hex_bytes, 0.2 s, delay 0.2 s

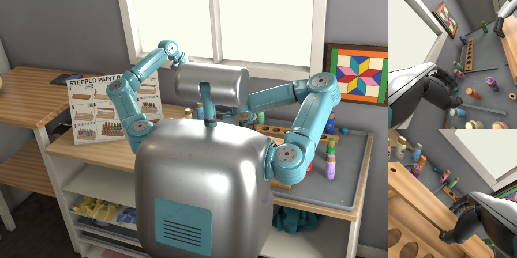R 124 939 1424, 1 100 2, 41 -2 91, 52, tips 15 12 124, 24 79 126, 7 79 126. L -62 842 1689, 0 100 0, -97 0 -26, 29, tips 14 -25 125, 24 -69 126, 7 -69 126. Base. Camera 1082, -5 53 85, 100 10 0

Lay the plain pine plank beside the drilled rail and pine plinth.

80080183B8008008009E1800800800800800800800800800800800800800800800B46800800800800800800800800800800800800
